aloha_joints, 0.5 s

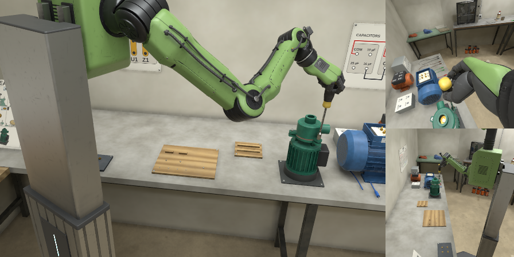R joints 29 37 92 -90 104, 600 -499 384, 62 -2 -78, -14 -99 -9, 25, tips 14 27 124, 25 69 126, 6 65 125, -10 43 56. Torso joints 924. Base. Camera -530 -760 767, 72 52 -46, 60 -80 2
[0.500, 0.654, 1.601, -1.565, 1.810, 0.26, 0.014, 0.027, 0.124, 0.025, 0.069, 0.126, 0.006, 0.065, 0.125, -0.010, 0.043, 0.056, 0.924, 0.000, 0.000, 0.000]

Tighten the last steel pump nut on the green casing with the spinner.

[0.553, 0.635, 1.554, -1.611, 1.736, 0.28, 0.014, 0.025, 0.124, 0.024, 0.071, 0.126, 0.006, 0.067, 0.124, -0.010, 0.042, 0.056, 0.924, 0.000, 0.000, 0.000]
